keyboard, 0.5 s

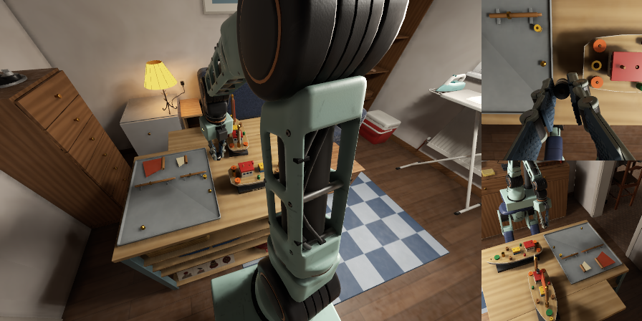R -94 455 493, -8 99 14, 86 0 51, 18. Base. Head -16 45. Camera 1533, 0 71 71, 100 0 0

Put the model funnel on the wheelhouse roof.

> d91 f46 w38 x18
